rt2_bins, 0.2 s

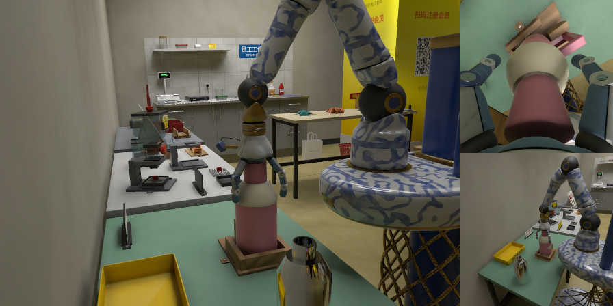R 390 -38 187, -1 0 -100, -88 -48 1, 124, tips 0 -70 147, 60 35 147, -60 35 147. Base. Camera 630 756 475, -21 -95 -22, -97 22 -4

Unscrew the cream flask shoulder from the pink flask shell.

0 128 128 123 126 129 112 58 128 136 129 122 125 128 134 125 128 128 128 128
